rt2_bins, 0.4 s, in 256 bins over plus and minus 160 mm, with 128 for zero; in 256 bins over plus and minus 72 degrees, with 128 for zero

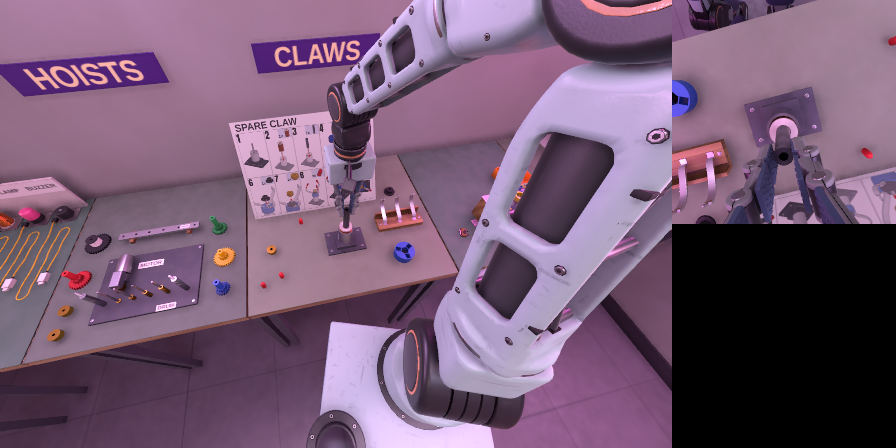R 383 158 1021, 0 0 -100, -32 95 0, 18. Camera -9 143 1520, 56 6 -83, 11 -99 0

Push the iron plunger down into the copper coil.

0 128 128 88 128 128 127 239
